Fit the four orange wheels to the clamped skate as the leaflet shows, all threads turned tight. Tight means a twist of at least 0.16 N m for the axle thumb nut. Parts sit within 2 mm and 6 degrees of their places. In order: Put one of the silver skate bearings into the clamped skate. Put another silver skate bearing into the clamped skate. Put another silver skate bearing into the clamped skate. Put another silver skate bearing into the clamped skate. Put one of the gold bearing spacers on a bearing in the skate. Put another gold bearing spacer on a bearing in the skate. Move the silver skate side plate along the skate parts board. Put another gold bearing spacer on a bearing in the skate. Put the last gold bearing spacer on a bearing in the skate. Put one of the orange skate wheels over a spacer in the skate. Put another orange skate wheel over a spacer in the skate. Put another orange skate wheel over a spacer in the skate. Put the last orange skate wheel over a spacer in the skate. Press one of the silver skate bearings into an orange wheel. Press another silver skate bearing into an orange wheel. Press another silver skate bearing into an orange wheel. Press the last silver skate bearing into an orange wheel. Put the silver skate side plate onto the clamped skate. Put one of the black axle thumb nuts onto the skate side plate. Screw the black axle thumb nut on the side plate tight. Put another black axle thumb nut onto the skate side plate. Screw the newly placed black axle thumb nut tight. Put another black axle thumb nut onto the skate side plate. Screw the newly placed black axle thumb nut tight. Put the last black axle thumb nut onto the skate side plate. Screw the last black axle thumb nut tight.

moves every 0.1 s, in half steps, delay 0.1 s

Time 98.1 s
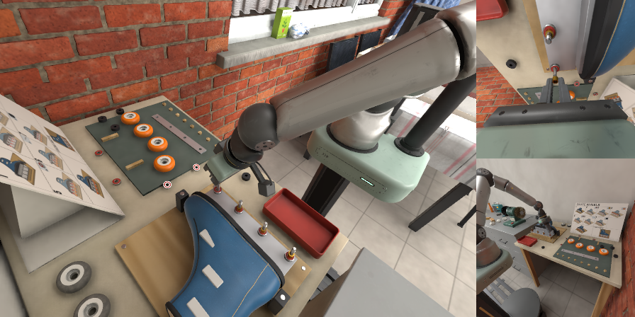C543 R505606340475592529428503430011e592498321

R499510499500488500500
R499510499497490503500
R499510499496492504500
R500512500494494503500
R500512500496496501500
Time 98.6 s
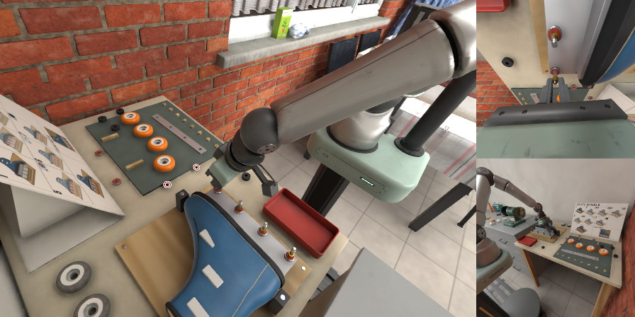C543 R505608339472592526436502423011e591496323

R500510500499496501500
R500512500
R500512500
R500512500
hold
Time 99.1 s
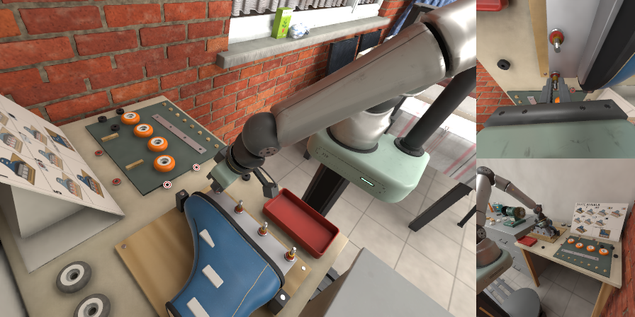C543 R504612339470593524438500422011e589496324

hold
R500500500
hold
R500502500500500500511
hold
hold
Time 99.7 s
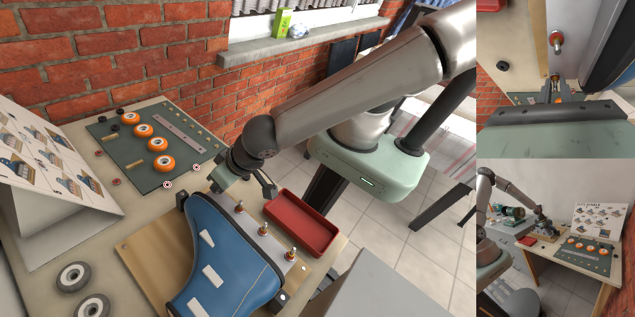C543 R505613339470593524438500422022e588497323

hold
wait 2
R500484500
R500464500
R496438501499498499500
R489422506497494497500
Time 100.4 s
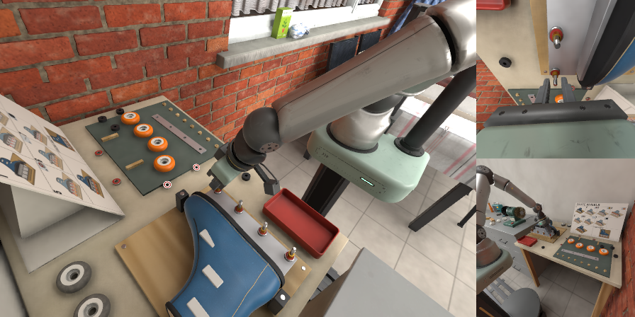C543 R504607339471593523438500421022e590495324

R467428521494486492500e484456555
R443446537492478486500e446462565
R425470550490474484500
R422488552490472484540
R422506552493472484540
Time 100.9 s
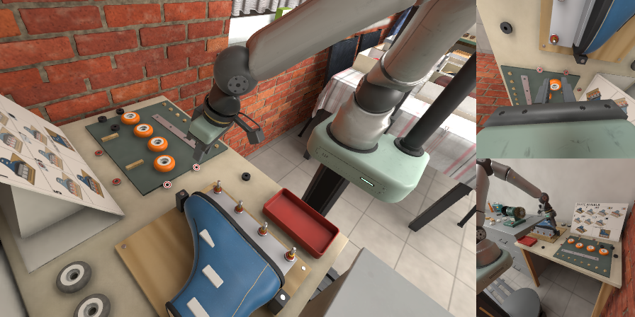C543 R491593348477597512453500412023e581485340

R422520552493472484538
R427534551491472483500
R431546547493472482500
R442558541496474484500
R456566533497476486500
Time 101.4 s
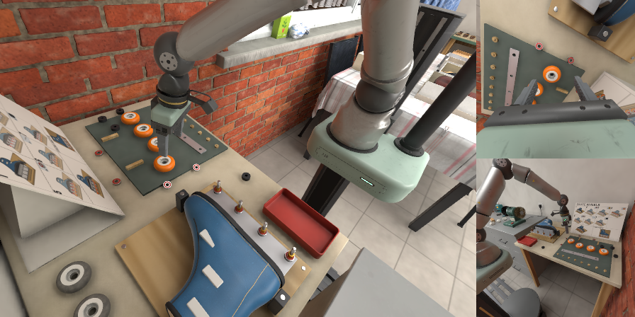C543 R471601362492600502478500402075e554492353

R473564521497482489500
R484558510499488493500
R494542503500494497500
R499528501
R501514501500500500500
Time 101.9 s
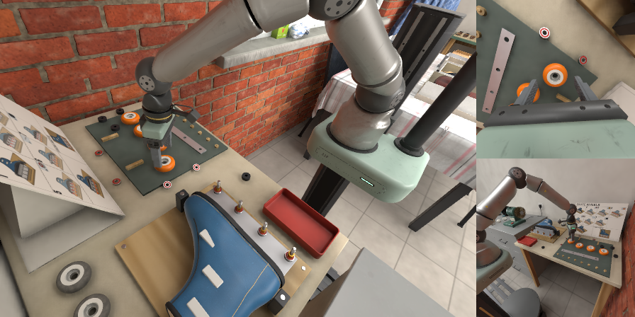C543 R466616366500600500490500400075e540505357

hold
hold
hold
R500512500
R500522500
R500528500e490518493
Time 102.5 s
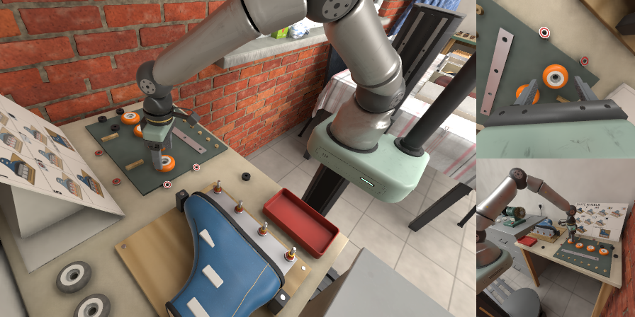C543 R466618366500600500490500400075e539506357

R500528500e490518493
R500522500e492514497
R499516501
hold
R500502500
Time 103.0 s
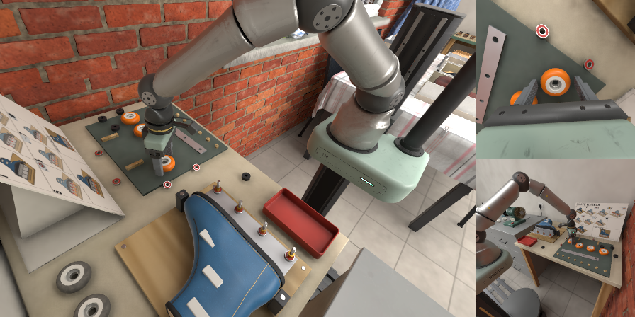C543 R466625366500600500490500400075e536510356

R500500500500500500460
R500500500500500500460
R500500500500500500460
R501500501500500500490
R500500500500500500490
R500500500500500500490
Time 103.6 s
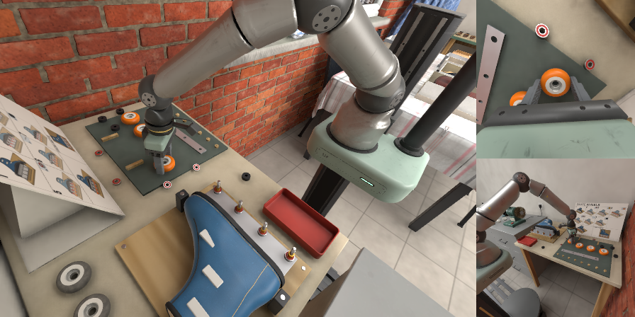C543 R466625366500600500490500400058e536510356

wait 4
R500482500
R501460499
R511434492500498500500
R521418482
R538416467
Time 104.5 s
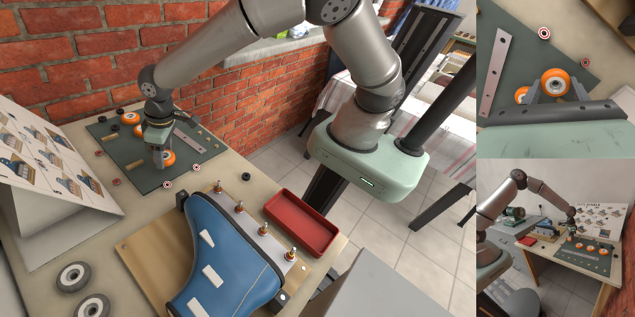C543 R467617365500600500491500400058e540505356

R552424456500498500500
R562436446
R569446442501498499500
R573458438500496497500
R576464435e569462484
